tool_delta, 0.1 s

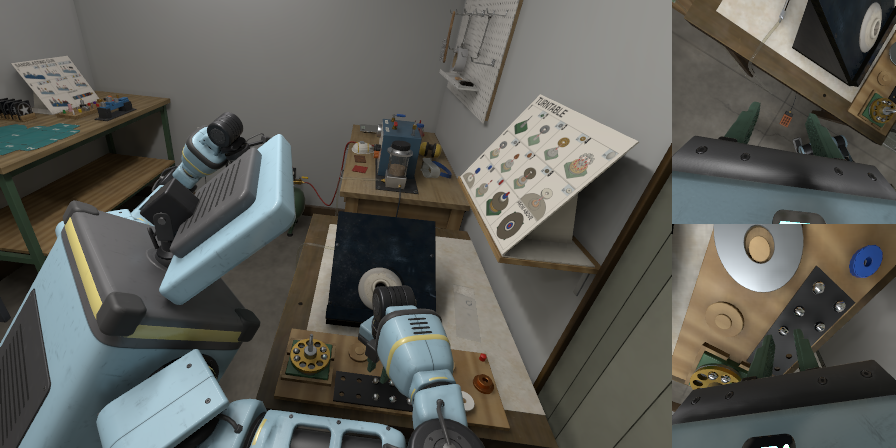R 152 698 531, -1 100 0, 69 0 -72, 28. L -178 476 942, 41 91 10, 25 -1 -97, 65. Base. Camera 756, 4 51 86, 100 -8 0

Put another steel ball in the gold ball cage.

R500500515499499500500 B500500500
